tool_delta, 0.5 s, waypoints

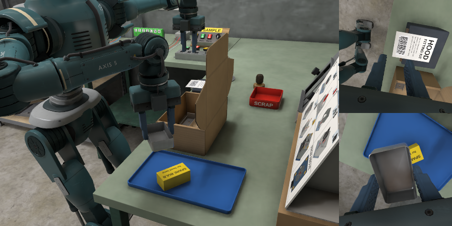R -48 394 659, 1 100 -1, 96 0 29, 54. L 58 337 1168, 0 100 0, 91 0 -41, 30. Base. Camera 549, -2 46 89, 100 5 0

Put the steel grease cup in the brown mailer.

R608569500501501564494 L500500500 B500500500
